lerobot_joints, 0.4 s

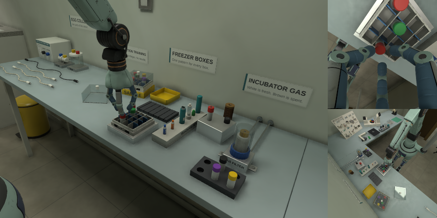R joints -2 18 115 -4 34 82, 427 11 103, 5 -3 -100, 23 -97 4, 29, tips 0 -22 146, 20 11 146, -20 11 146. Torso joints 247. Base. Camera -2 -529 469, 68 56 -47, 65 -76 4
{"j1.pos": -2.4, "j2.pos": 18.2, "j3.pos": 115.2, "j4.pos": -4.0, "j5.pos": 34.5, "j6.pos": 82.3, "grip.pos": 21, "thumb_x.pos": 0.0, "thumb_y.pos": -22.4, "thumb_z.pos": 146.4, "index_x.pos": 19.7, "index_y.pos": 11.2, "index_z.pos": 146.4, "middle_x.pos": -19.9, "middle_y.pos": 11.1, "middle_z.pos": 146.2, "t1.pos": 247.0, "forward.pos": 0.0, "left.pos": 0.0, "turn_left.pos": 0.0}

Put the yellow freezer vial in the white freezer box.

{"j1.pos": 7.5, "j2.pos": 11.6, "j3.pos": 121.8, "j4.pos": -0.8, "j5.pos": 24.6, "j6.pos": 64.6, "grip.pos": 20, "thumb_x.pos": 0.0, "thumb_y.pos": -21.7, "thumb_z.pos": 146.4, "index_x.pos": 19.2, "index_y.pos": 11.8, "index_z.pos": 146.5, "middle_x.pos": -20.1, "middle_y.pos": 11.0, "middle_z.pos": 146.2, "t1.pos": 247.0, "forward.pos": -0.1, "left.pos": 0.0, "turn_left.pos": 0.0}
